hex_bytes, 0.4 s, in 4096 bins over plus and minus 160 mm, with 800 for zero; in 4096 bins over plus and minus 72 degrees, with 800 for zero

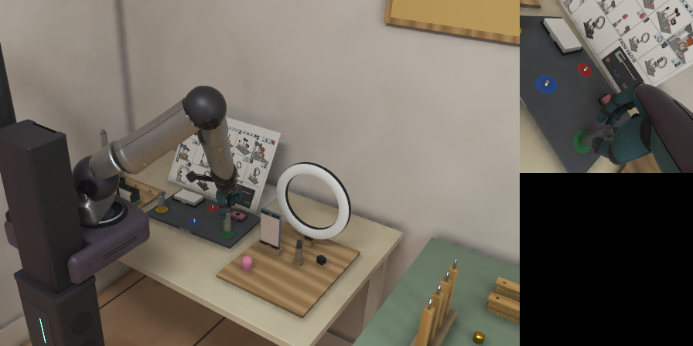R -94 942 1485, -1 100 -1, 10 1 100, 21, tips 16 28 125, 24 63 125, 6 64 126, -10 40 65, -21 39 59. Base. Camera 1781, 1 47 88, 100 -2 0

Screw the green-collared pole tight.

7F77FA7FD7F5806931F8281789E7D37E87B37E98017B17DE8018007D87FD8007D9800800800
